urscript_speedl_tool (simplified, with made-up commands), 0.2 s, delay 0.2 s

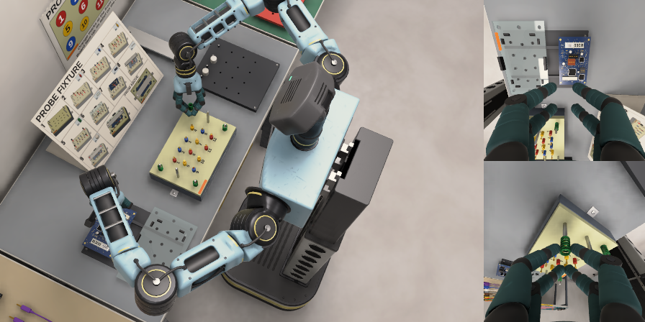R -98 1555 771, 7 91 -42, 99 0 17, 13, tips 18 -13 131, 19 16 131, -19 7 131, -19 -6 131. L -297 1494 431, 0 100 0, -90 0 43, 22, tips 19 19 131, 19 -19 131, -19 -19 131, -19 19 131. Base. Camera 1672, 4 93 36, 100 -4 0

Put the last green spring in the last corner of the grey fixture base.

right: speedl(in_tool([0.015, -0.001, 0.039, 0.00, 0.00, 0.00]), a=5)
right: rq_move(233)
right: set_thumb([0.000, 0.000, 0.000])
right: set_index([0.000, 0.000, 0.000])
right: set_middle([0.000, 0.000, 0.000])
right: set_ring([0.000, 0.000, 0.000])
left: speedl(in_tool([0.000, 0.000, 0.000, 0.00, 0.00, 0.00]), a=5)
left: rq_move(205)
left: set_thumb([0.000, 0.000, 0.000])
left: set_index([0.000, 0.000, 0.000])
left: set_middle([0.000, 0.000, 0.000])
left: set_ring([0.000, 0.000, 0.000])
set_base([0.000, 0.000, 0.00])
